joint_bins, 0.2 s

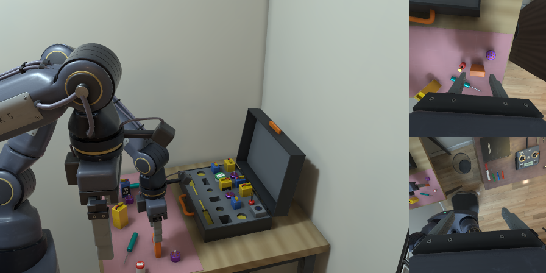R joints -81 16 -85 66 -5 111 -5, 366 -254 1255, 0 0 -100, 0 -100 0, 110. L joints -3 29 9 110 -32 50 43, 425 160 886, 0 0 -100, 16 -99 0, 54. Torso joints 478. Base. Camera 444 -771 1669, 10 87 -47, 99 -12 0

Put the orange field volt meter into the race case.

128 128 128 128 128 128 128 255 128 131 127 129 126 124 129 126 128 128 128 128
